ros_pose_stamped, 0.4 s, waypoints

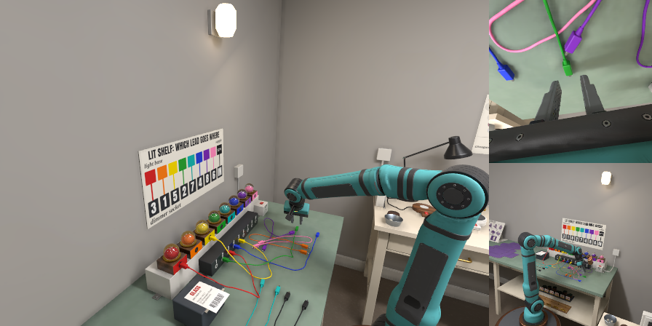R 546 -161 56, 17 -41 -90, 93 38 0, 30. Camera 5 828 681, 64 -71 -29, -74 -67 1
pose: {position: {x: 0.5458, y: -0.1608, z: 0.0561}, orientation: {x: 0.543, y: 0.809, z: -0.126, w: 0.187}}
gripper: {position: 0.0298}

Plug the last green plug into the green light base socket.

pose: {position: {x: 0.5473, y: -0.1698, z: 0.0164}, orientation: {x: 0.551, y: 0.804, z: -0.124, w: 0.184}}
